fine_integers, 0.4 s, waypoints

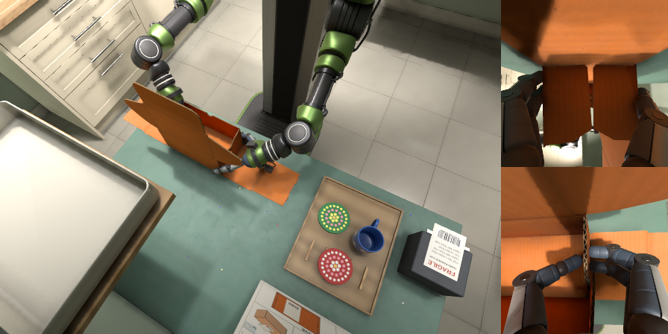R 512 -154 49, 45 5 -89, 2 -100 -4, 7, tips 0 -11 129, 12 13 131, -12 12 130. L 487 54 36, 1 -82 -57, 99 -6 11, 126, tips 0 84 140, 12 -63 146, -12 -61 149. Base. Camera 765 316 753, -33 -23 -91, -48 88 -5
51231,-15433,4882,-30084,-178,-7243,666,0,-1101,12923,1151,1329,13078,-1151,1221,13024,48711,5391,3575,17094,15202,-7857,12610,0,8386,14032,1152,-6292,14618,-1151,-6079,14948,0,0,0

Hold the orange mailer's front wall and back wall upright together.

49903,-15330,10359,-30105,-218,-7255,6640,0,-4098,14145,1151,4338,14352,-1152,4281,14302,48608,5308,3499,17255,15136,-7840,11373,0,4986,15132,1152,-1625,14220,-1152,-3770,15187,-3,4,-1
